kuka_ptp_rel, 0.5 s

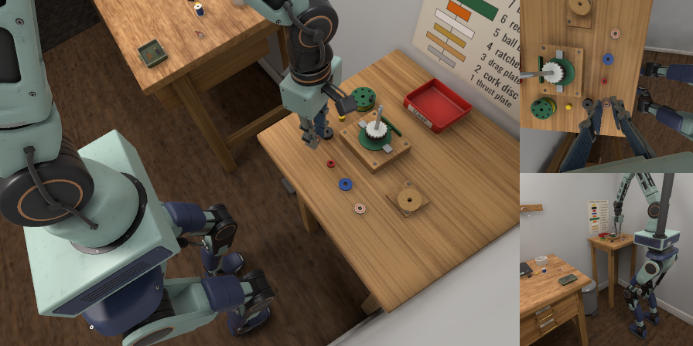R joints -8 27 -14 121 11 34 54, 438 -30 905, 0 0 -100, -93 -37 1, 21. Torso joints 380. Base. Camera 246 -355 1479, 8 48 -87, 85 -49 -19

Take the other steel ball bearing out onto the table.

PTP_REL {A1 2.47, A2 7.72, A3 2.88, A4 0.01, A5 2.99, A6 -7.76, A7 -2.64}
GRIP(12.8)
